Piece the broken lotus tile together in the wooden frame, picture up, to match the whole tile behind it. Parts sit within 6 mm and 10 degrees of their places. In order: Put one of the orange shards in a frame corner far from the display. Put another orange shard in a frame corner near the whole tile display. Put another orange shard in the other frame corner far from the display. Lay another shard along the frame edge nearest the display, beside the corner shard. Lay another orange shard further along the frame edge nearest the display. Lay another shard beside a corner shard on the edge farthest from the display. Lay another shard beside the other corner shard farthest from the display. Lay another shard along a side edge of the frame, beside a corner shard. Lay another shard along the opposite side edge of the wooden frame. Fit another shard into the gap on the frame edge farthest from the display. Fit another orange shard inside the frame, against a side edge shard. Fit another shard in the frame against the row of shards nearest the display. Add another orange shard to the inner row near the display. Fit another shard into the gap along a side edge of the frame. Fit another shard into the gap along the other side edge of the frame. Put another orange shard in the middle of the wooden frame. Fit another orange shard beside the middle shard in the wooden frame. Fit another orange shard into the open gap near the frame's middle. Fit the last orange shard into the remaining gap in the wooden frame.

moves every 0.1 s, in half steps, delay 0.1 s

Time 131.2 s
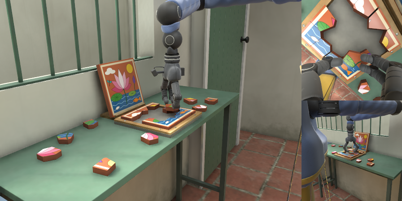C517 R518586511501600501480499598044t500465659i515532661m485532661e557475606

R502506496504500500500e489492491
R503508497e494490495
R504506500e498486499
R506506501e500488500
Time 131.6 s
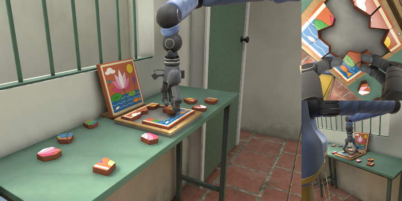C517 R519589511501600504479496598044t500465659i515532661m485532661e554473603

R508506501e503492503
R506506501e503492503
R506508501e503490503
R504504500
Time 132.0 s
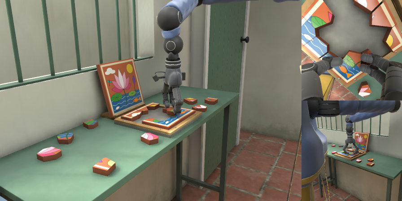C517 R520591511501600504479496598044t500465659i515532661m485532661e553470602

R504502500e502490501
hold
hold
hold
